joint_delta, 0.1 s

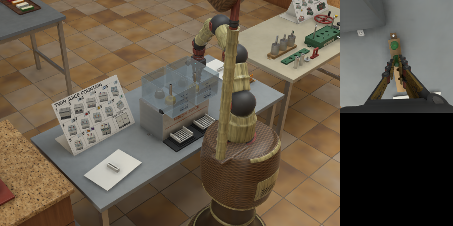R joints 28 38 29 68 0 44 68, 636 -319 80, 0 0 -100, 100 -10 0, 12. Torso joints 192. Base. Camera -985 1368 1616, 59 -53 -61, -66 -75 1

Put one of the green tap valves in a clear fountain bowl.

R500475492510500523500495
